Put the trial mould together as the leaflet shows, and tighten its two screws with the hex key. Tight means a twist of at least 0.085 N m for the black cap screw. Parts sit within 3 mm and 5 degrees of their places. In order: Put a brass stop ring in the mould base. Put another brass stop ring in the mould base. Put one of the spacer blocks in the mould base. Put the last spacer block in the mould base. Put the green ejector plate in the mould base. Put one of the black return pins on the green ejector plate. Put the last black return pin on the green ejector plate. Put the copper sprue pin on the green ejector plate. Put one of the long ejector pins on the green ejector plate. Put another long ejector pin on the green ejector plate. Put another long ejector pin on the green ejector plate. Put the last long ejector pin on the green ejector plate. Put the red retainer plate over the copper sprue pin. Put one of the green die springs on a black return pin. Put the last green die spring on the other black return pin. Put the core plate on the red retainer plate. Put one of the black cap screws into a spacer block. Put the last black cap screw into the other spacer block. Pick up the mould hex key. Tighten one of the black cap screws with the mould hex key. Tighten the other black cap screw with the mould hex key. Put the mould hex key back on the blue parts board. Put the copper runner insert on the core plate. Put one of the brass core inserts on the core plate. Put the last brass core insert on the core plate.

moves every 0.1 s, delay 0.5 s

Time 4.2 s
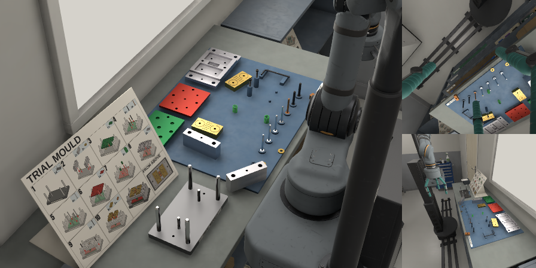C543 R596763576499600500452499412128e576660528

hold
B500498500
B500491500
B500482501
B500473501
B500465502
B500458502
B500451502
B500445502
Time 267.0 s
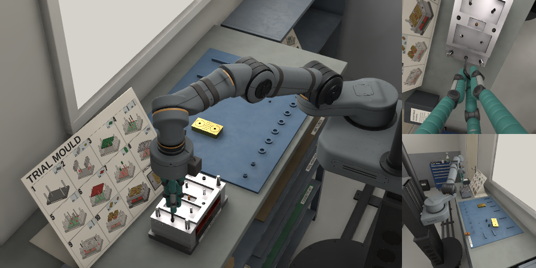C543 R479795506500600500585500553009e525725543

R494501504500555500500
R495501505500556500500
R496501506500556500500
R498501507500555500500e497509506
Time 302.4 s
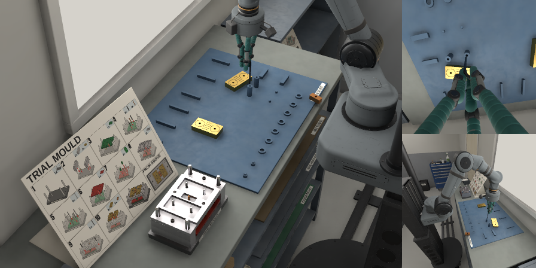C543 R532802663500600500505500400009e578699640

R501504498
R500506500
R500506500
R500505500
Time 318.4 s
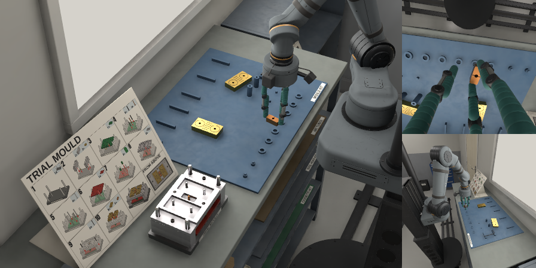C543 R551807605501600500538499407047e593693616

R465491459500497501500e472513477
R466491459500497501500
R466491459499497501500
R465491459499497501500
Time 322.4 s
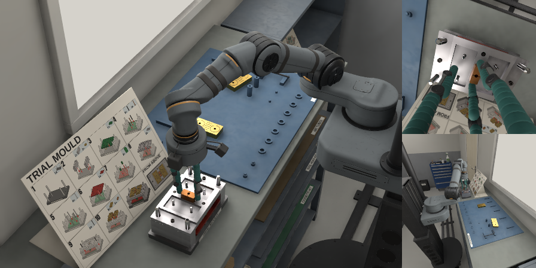C543 R489808532506600505553501415047e531722564

Re502502502
R500501500
hold
R501500500
hold
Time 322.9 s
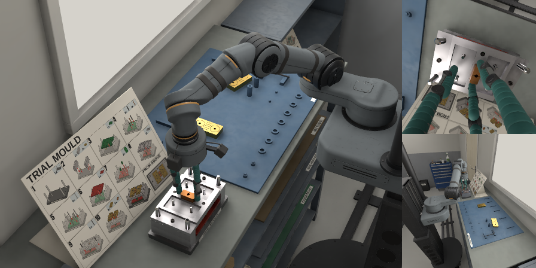C543 R489808532506600505553501415047e531723564

hold
hold
R500500500499500501500
R500501500497500502500
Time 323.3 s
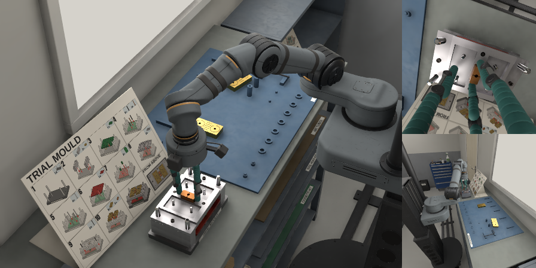C543 R489808532506600505553501415047e531723564

R500502501496500503500
R501503501496500503500
R501502500497500502500
hold
R500500500
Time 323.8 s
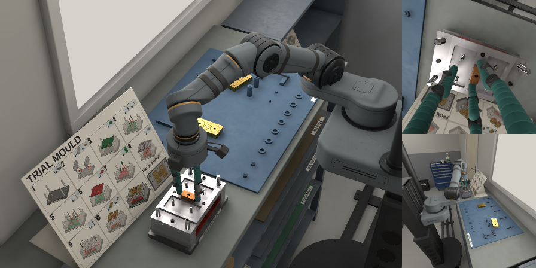C543 R489809532504600504553501415047e532723565

hold
hold
R500500500500500501511
hold
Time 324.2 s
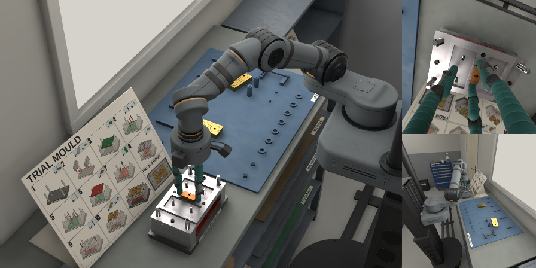C543 R490810532500600499553499415047e535722569

hold
hold
R500497501
R500490502
R501483510
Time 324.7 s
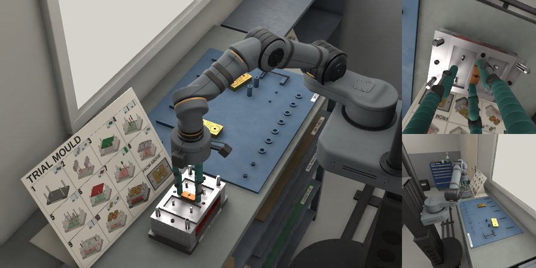C543 R490810532500600499553499415049e535722569

R503479523
R505483536500501499526
R506492544
R506502548
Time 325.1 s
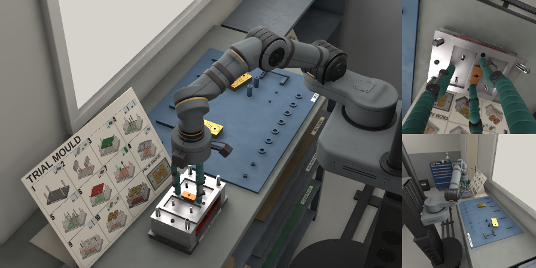C543 R490809532500600499553499415058e535722569

R505507549
R505508549e511497531
R506509549e511498530
R506510550e510497529
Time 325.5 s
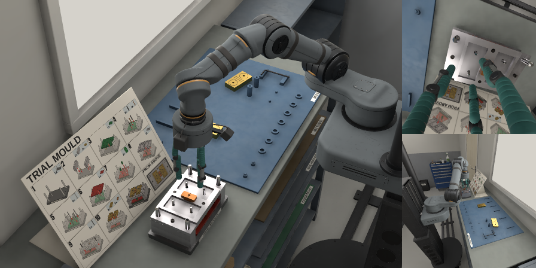C543 R491801541500600499553499415059e538716576

R505510549e509499528
R505510548
R506510549
R506511549501501500500
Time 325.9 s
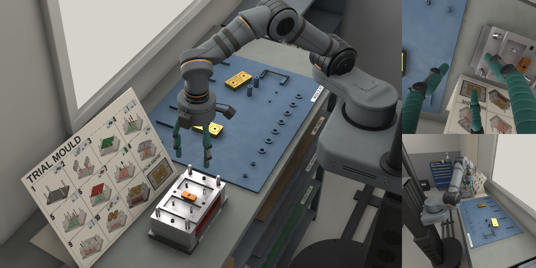C543 R493803563500600498553499415084e544712591

R506513548
R505516544
R504519539
R503519529
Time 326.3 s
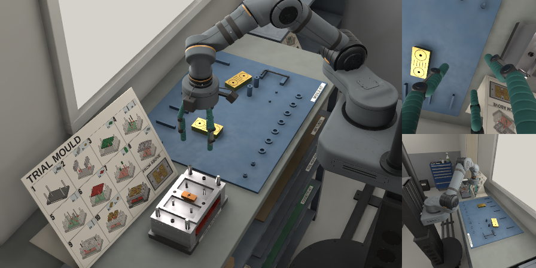C543 R496808585500600498553498415084e548711603

R502517516
R500511506
R500505501
hold
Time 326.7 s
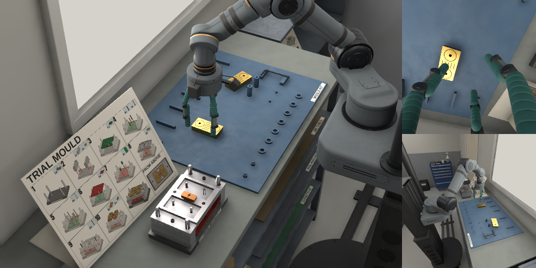C543 R499815608500600499552499415084e551713616

hold
hold
R500506501
R500511502501500499500
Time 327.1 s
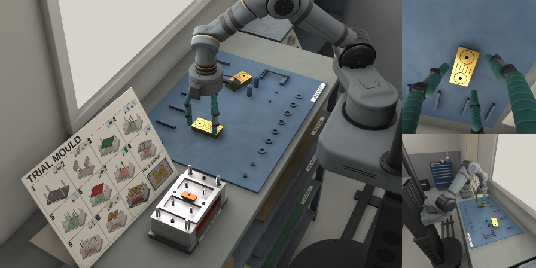C543 R500821614500600499552499415084e550715618

R500513502
R499512500
R500507500
hold
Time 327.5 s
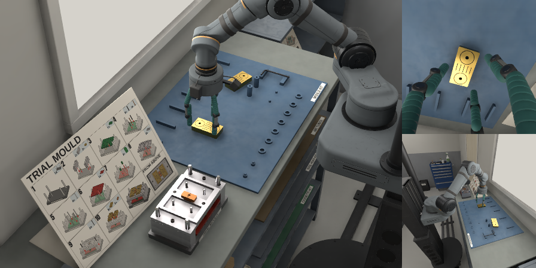C543 R500822614500600499552499415084e549716618

hold
R500500500500500500468
hold
hold
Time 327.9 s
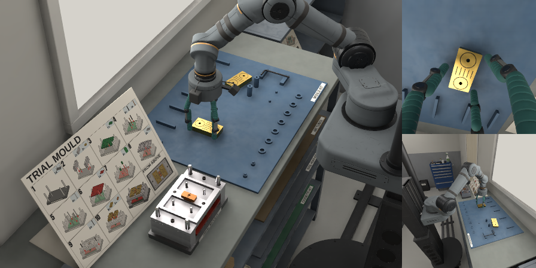C543 R500827615501600500552499415084e547718618

hold
hold
hold
hold
hold
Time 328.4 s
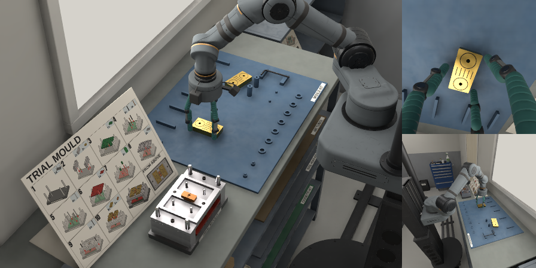C543 R500827615501600500552499415076e547718618

hold
hold
R500493499
R499485495
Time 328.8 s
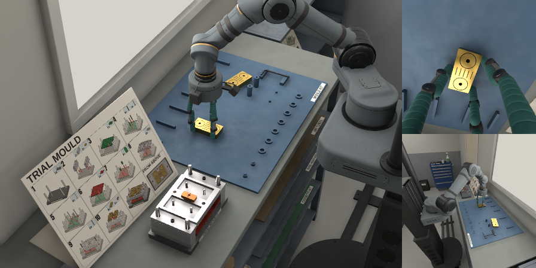C543 R500827615501600500552499414066e547718618

R498476483
R497470471
R496471461
R495475455
R495479452e500498476
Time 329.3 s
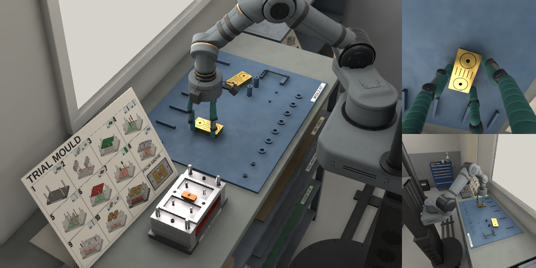C543 R500826614501600500552499415065e548718618

R496480452e499500476
R496481452e496496475
R495482452499500501500e494496475
R495482452
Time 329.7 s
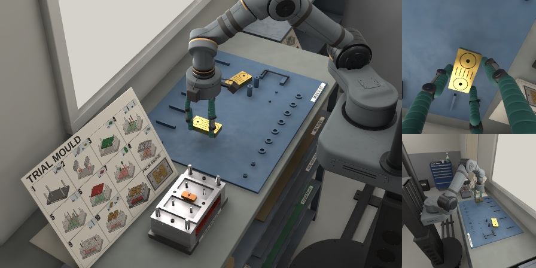C543 R498814601501600500552499415065e549712612

R495482452
R495482453
R496483452
R495485451
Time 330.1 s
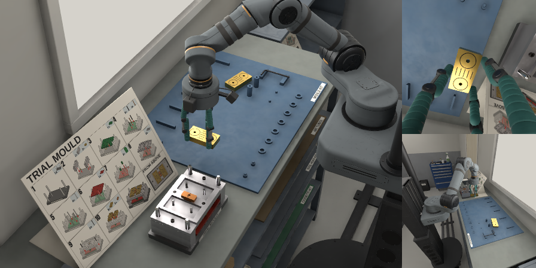C543 R496806579501600500552499415065e547711601

R495490451
R495501457500499501500
R497512465
R499515480
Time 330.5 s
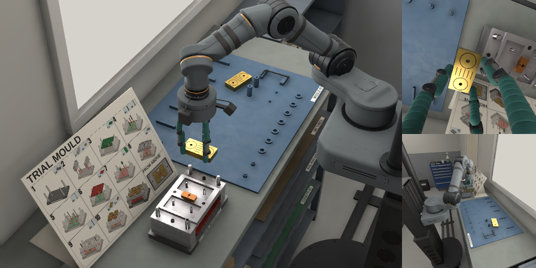C543 R493799558501600500552499415065e544711589

R499513492
R500507500
hold
hold
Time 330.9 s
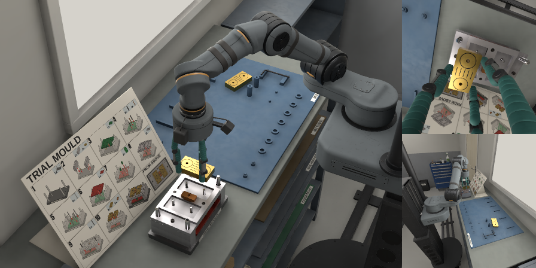C543 R491798538501600500553500415065e538714575

hold
hold
R501500500498500500500
R501502500495500501500
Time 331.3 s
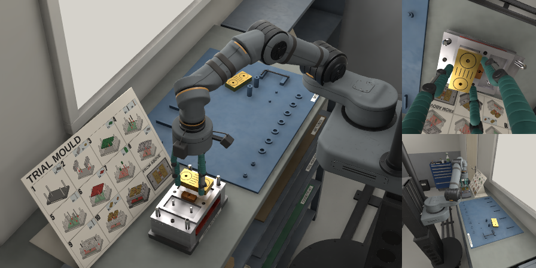C543 R491803534500600499553499415065e537718571

R501502501e503504508
R501501501
R501502500
R501502499
R501502500
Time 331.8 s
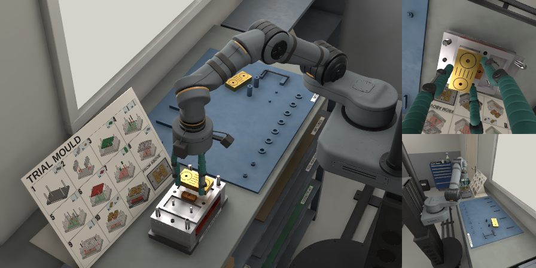C543 R491804534500600498553498415065e537718571

R501501500
R500501500
R500501499
hold
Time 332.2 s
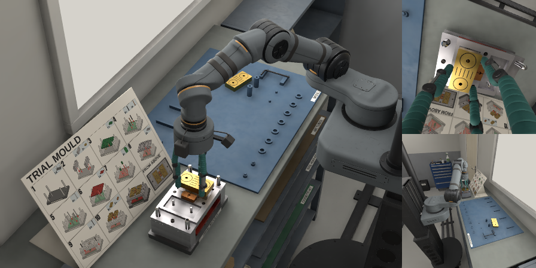C543 R491806534499600495553496415065e538719573

R501499500
R500499501
R499499501
R498499501
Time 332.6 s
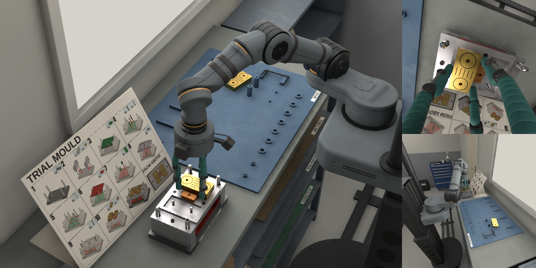C543 R491807534499600495553496415065e537720573

R499499501
R500498502
hold
R501498503
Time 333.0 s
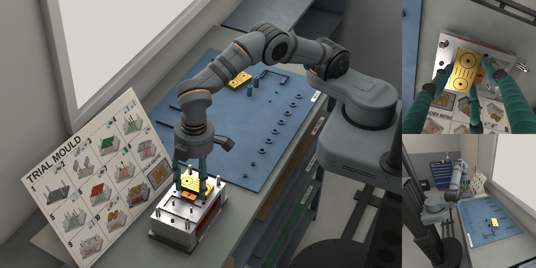C543 R491808534499600495553496415065e537720573

hold
R501499502
R501499501
hold
